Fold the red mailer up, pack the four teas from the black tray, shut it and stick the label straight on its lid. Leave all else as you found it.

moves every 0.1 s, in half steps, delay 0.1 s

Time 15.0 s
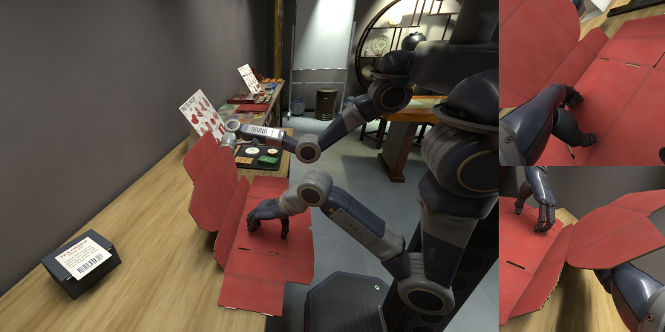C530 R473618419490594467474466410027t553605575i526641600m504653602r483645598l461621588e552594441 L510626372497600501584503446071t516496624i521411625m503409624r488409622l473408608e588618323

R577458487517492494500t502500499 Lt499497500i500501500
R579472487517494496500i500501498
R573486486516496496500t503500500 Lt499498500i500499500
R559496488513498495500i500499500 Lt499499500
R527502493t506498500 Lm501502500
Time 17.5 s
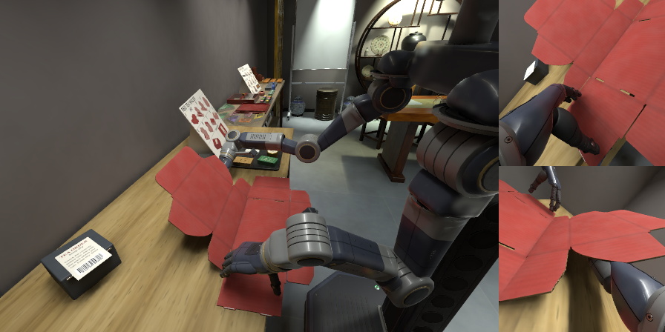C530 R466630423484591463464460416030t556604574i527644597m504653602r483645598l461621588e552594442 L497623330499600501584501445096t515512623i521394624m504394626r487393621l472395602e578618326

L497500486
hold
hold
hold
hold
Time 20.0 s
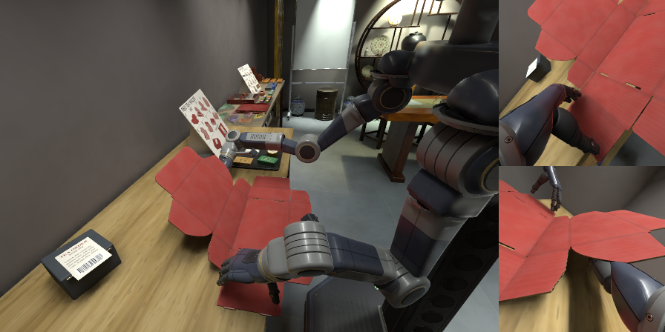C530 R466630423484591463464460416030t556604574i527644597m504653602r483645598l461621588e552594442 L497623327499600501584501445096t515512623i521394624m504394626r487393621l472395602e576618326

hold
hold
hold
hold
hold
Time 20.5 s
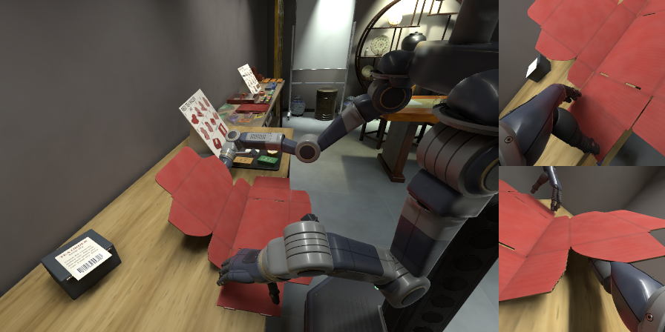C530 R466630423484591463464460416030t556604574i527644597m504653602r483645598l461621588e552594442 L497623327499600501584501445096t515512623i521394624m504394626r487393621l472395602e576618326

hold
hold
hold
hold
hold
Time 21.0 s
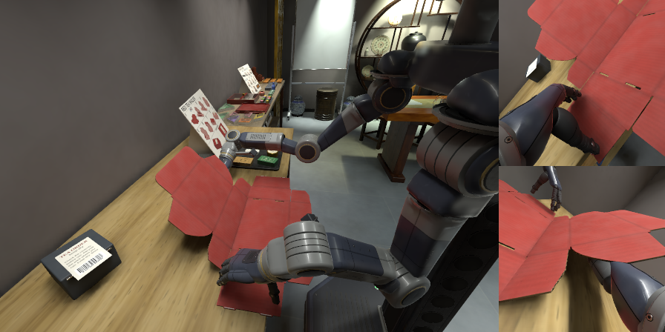C530 R466630423484591463464460416030t556604574i527644597m504653602r483645598l461621588e552594442 L497623327499600501584501445096t515512623i521394624m504394626r487393621l472395602e576618326

hold
L504512499500498500500
L507526496500494500500
L509530494500494500500
R501496498500498500500 L507528494500494500500
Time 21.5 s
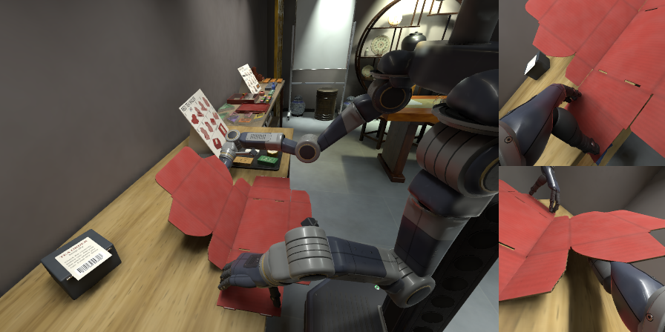C530 R466630423484591463464460416030t556604574i527644597m504653602r483645598l461621588e552594442 L497627326498600501585502448096t515512623i521394624m504393625r487393621l472395602e580618326

R495488487500490500500 L505524497
R488480474500484500500
R487476470500484500500 Lm499501501
R496472474502484500500
R515464484506488499500 Lt502499501
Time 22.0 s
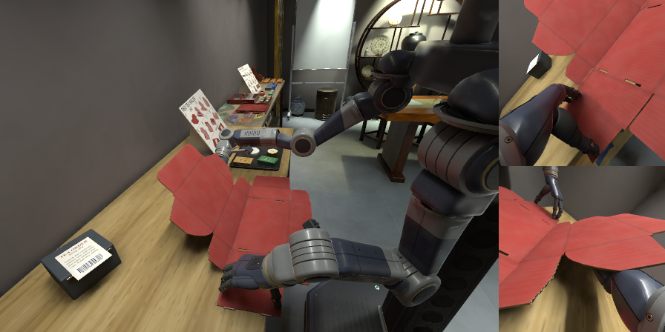C530 R464625418488591461473459413030t555604575i527644597m504653602r483645598l461621588e547588442 L497627326497600501586503449096t514513622i521394624m505393624r487393621l472395602e581618327

R531456492510492498500t500501500 Lm498501502
R542454494512492497500
R548454492514492497500
R555462491513492495500t501500499 Lt503499500
R560468492513492495500
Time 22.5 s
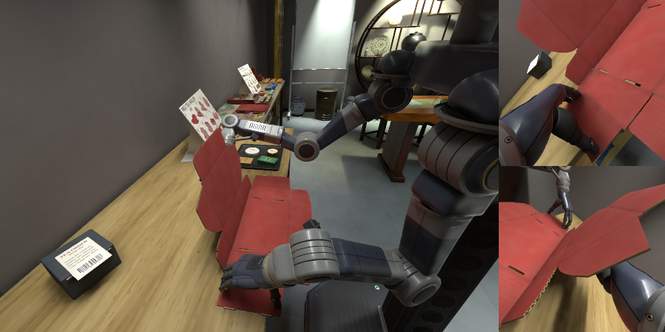C530 R474614417493595470480469407029t554604575i527644597m504653602r483645598l461621588e550591441 L498627326497600501586503449096t514513623i521394624m505393625r487393621l472395602e581618327

R562476491514494497500 Lm498501502
R563484489514498497500t503499499 Lt503498500
R565496488516500496500 Lt503497501
R563506489517500496500t503499500 Lt503497501
R557516490516498496500t504499500 Lt504496501m497502501
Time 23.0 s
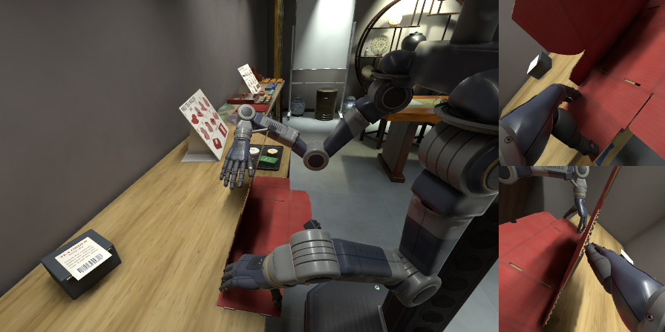C530 R493610415496599485481485403029t554604574i527644597m504653602r483645598l461621588e560602438 L498627326497600501586503449096t514513622i521394624m505393625r487393621l472395602e581618327

R551520490514498497500 Lt504495501
R541524492514500497500
R533526492512500497500 Lt504496501
R525524494510498498500t503499501
R517520496510498498500
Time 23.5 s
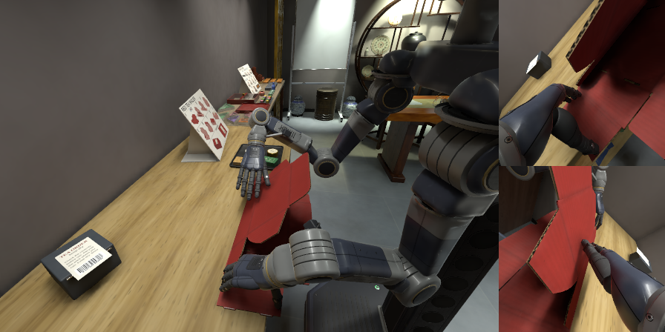C530 R504616413499600496481495402029t557604574i527644597m504653602r483645598l461621588e567607437 L498627326497600501586503448096t514512622i521394624m504392625r487393621l472395602e581618326

R511518495508500498500 Lm497504502
R511518495508500498500t500499501 Lt505496501
R514518497508500498500t501499501
R511518495508500498500t499499502i500497503
R507514496i501497503 Lm497504502
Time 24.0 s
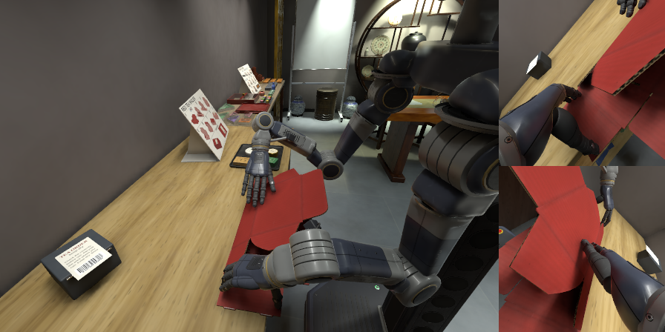C530 R508620413501600502481502402030t557604574i525645595m504653602r483645598l461621588e571609436 L498627326497600501585503448096t515512622i521394624m504392625r487393621l472395602e581618326

R501508498i502497502 Lm497505502
R488496503500498502500t499500501i503498502
R473480509495498503500
R465468515488500503500t499500502i503498502
R461464516486500503500i500500501
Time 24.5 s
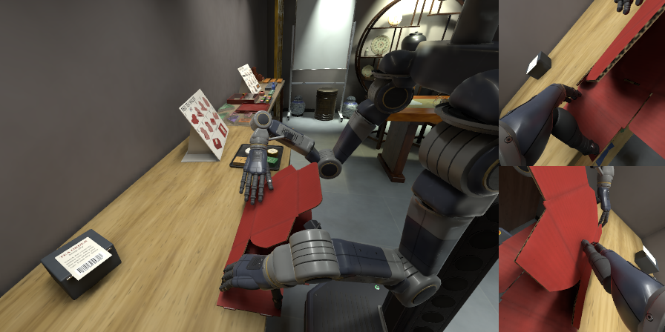C530 R503617415500600496481496402029t556604575i528643597m504653602r483645598l461621588e568607437 L498627326497600501585503448096t515512622i521394624m504393625r487393621l472395602e581618326

R459466516484500504500 Lt505496501m497506501
R457472517484498504500t499500500i499500500
R451482520486500503500t501500500
R450488523486500503500 Lm497506502
R454492524489502505500t502500499i500499500 Lt506495501
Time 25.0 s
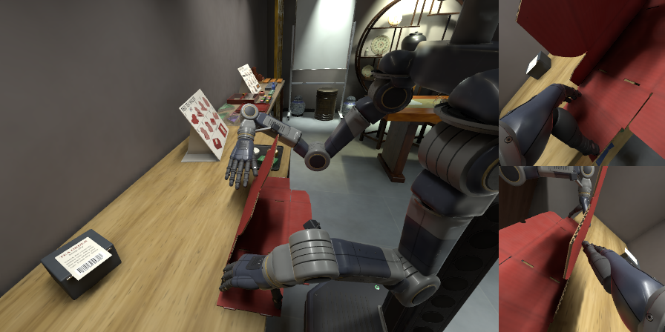C530 R491610420497598482482482403028t555604575i527641600m504653602r483645598l461621588e558600441 L498627326497600501585503448096t515513622i521394624m504393625r487393621l472395602e581618326

R461498526491504504500t502500499i500499500
R472508536493510504500i500503496
R481518548494518501500t502499500i500505494 Lt505496501m497507502
R483524556494522501500t502499500l500499500
R484524560495522503500t501500500
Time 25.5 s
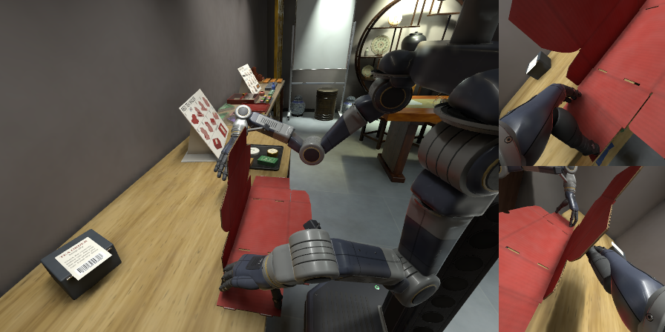C530 R484612429493597476473475407028t556604574i526640601m504653602r483645598l461621588e556597444 L498627326497600501585503448096t515513622i521394624m504393625r487393621l472395602e581618326

R491522564497520503500t499500500
R496518567500518500500l499504495 Lm497507503
R501516572500516500500t500500499
R504516573500514500500t498501500i500499500
R505516571502512500500i500503496
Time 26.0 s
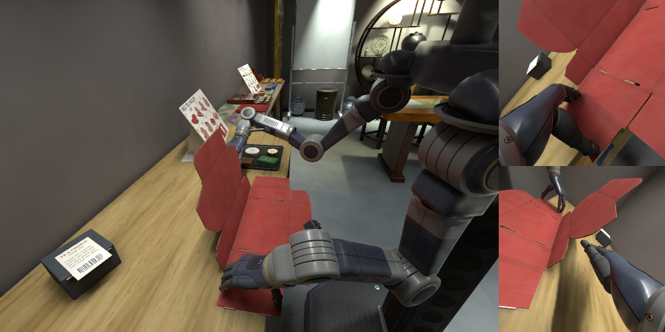C530 R482618448488596475458472414029t557603574i526640601m504653602r483645598l461620589e559598450 L498627326497600501585503448096t515513622i521394624m504393626r487393621l472395602e581618327

R506512566502510500500
R510504549502508500500t501500500 Lm498507502
R518496531502506500500t501500500
R538482522504506499500
R559470521507508496500t501499500
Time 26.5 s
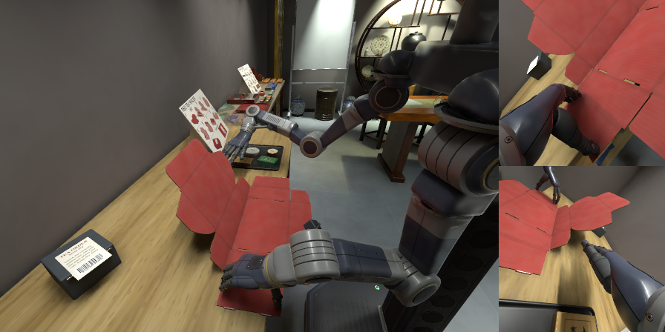C530 R485619462486596477451473417028t556604574i526641601m504653602r483645598l461620588e560596455 L498627326496600501585504448096t515513622i521394624m504393626r487393621l472395602e581618327

R578458524509508494500t501500500i500499500 Lt505496501m498507501
R592452523509508494500t499500500i501503496
R596462503507512494500e555532507
R591482478503514495500t499500500e577542502
R582506441498514500500e596552479
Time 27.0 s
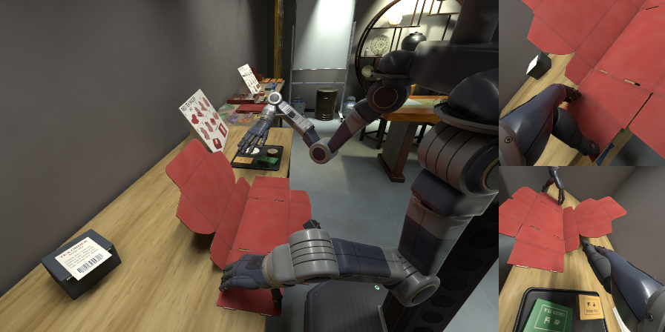C530 R511609466488598485440481422028t555604574i527641601m504653602r483645598l461621588e576606456 L498627326497600501585503448096t515513622i521394624m504393625r487393621l472395602e581618326

R571524413495514503500e597554443
R562528409493514504500i500499500
R553526421493512504500i500503496
R541520441495510503500 Lm498508502
R529514458496508501500
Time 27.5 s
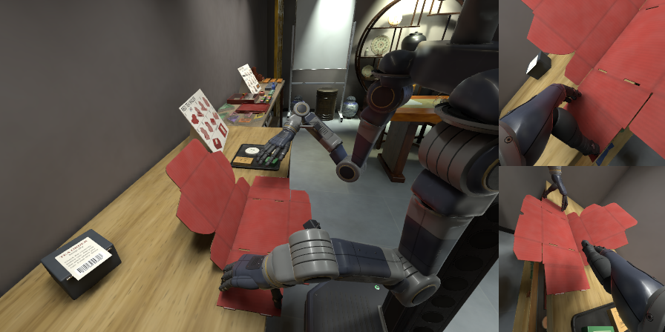C530 R527615446481597483432475431028t555604574i526640601m504653602r483645598l461621588e598617437 L498627326497600501585503448096t515513622i521394624m504393625r487393621l472395602e581618326

R513508478
R502502491i500499500 Lm498508503
Ri500503496
Lt504496501
hold
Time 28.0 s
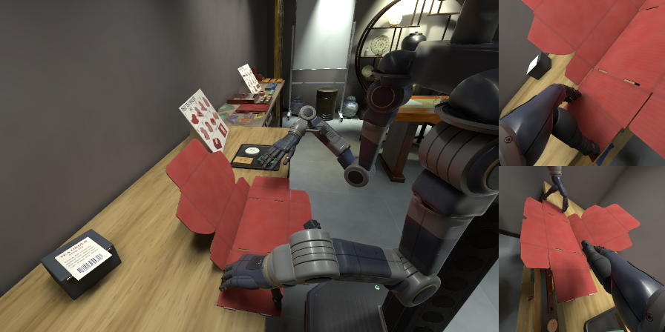C530 R529616443481597482431474432028t555604574i526640602m504653602r483645598l460621588e601618434 L498627326497600501585503448096t515512622i521394624m504393626r487393621l472395602e581618326

hold
R498500499 Lm498508502
R496502499i500499500
hold
Ri501503496
